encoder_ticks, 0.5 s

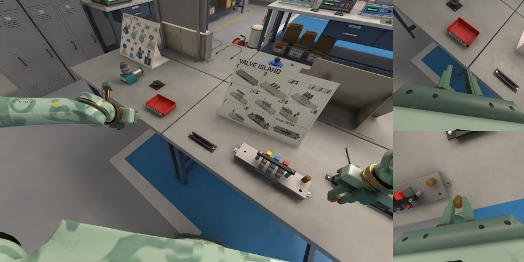R joints 5 82 -20 121 102 -91 -85, 324 -404 113, -3 5 -100, -55 -83 -2, 18. L joints 99 69 -117 123 52 -62 -86, 502 319 176, 64 1 -77, 0 -100 0, 30. Torso joints 351. Base. Camera 136 11 601, 61 9 -78, 15 -99 0
2108,2980,1819,3428,3210,1008,1076,18,3179,2834,715,3447,2638,1343,1072,30,351,0,0,2048

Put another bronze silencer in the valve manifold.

2248,2812,1749,3430,3191,783,513,0,3179,2834,715,3447,2638,1343,1072,30,351,0,0,2048
